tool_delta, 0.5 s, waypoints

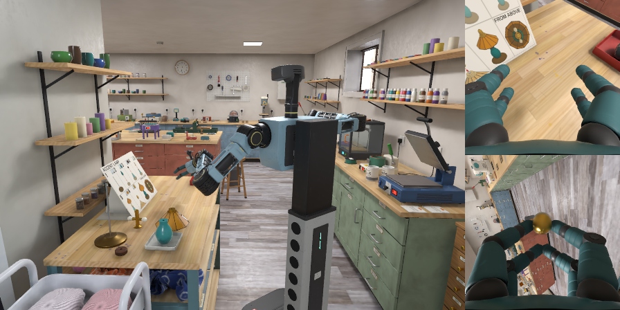R 542 294 2127, 13 58 81, -18 81 -55, 19, tips 19 -18 131, 19 17 130, -19 6 127, -19 -6 127. L -271 469 1666, -60 56 57, 69 0 72, 87, tips 19 52 131, 19 -51 131, -19 -51 131, -19 52 131. Base. Camera 1441, 0 21 98, 100 -1 0

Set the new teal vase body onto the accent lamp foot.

R500500499500500500485t500514495i499476489m500490495r500511495 L500500500500500500501t500500500i500500500m500500500r500500500 B431515672
